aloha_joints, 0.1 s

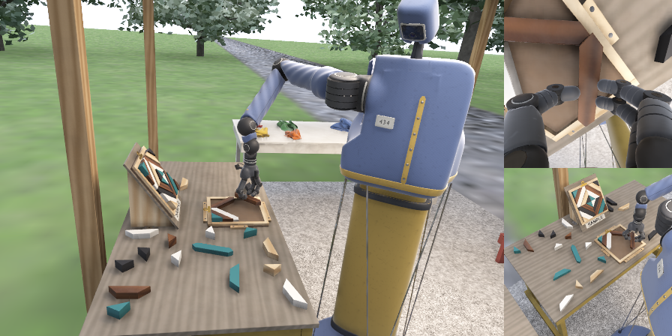R joints 83 134 -126 132 -54 -22 -91, 63 -639 897, 1 0 -100, -99 16 -1, 25, tips 0 -24 159, 15 24 160, -15 24 160. Torso joints 866. Base. Camera 1479 120 1659, -83 -44 -35, -49 87 6
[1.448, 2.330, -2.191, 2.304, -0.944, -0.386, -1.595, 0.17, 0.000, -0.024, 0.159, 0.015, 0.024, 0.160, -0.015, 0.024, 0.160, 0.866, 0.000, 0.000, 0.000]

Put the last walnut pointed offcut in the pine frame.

[1.447, 2.331, -2.190, 2.305, -0.943, -0.386, -1.595, 0.07, 0.000, -0.016, 0.155, 0.015, 0.017, 0.158, -0.015, 0.017, 0.157, 0.866, 0.000, 0.000, 0.000]
